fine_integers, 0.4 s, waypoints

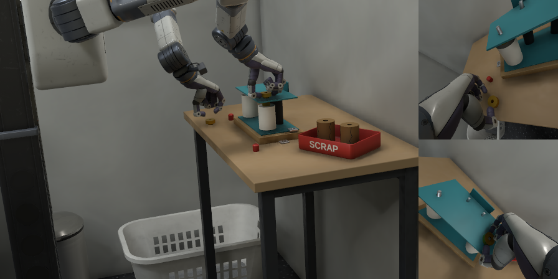R 549 -55 113, 0 0 -100, 98 19 0, 18, tips 17 23 106, 17 70 108, 6 44 74, -10 40 66, -21 39 60. L 438 177 26, 0 0 -100, -89 -47 0, 22, tips 16 -21 106, 17 -72 108, 6 -44 74, -10 -40 66, -21 -39 60. Base. Camera -4 -1795 540, 21 94 -28, 97 -24 -8
54851,-5494,11322,19982,24197,-50,1847,1660,2342,10625,1720,7004,10771,638,4374,7377,-1014,4021,6587,-2122,3884,5966,43800,17719,2569,-26877,16240,-25,2160,1629,-2130,10610,1681,-7200,10795,607,-4380,7447,-981,-4018,6584,-2129,-3893,5953,0,0,0

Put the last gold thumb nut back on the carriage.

54853,-5523,11282,20464,23809,-33,1135,1722,2708,10609,1720,6504,10771,639,4384,7326,-1024,4028,6523,-2087,3876,5974,43774,17698,2582,-26787,16433,60,2171,1617,-2126,10602,1681,-7215,10800,607,-4377,7479,-984,-4022,6634,-2104,-3896,5992,3,9,8
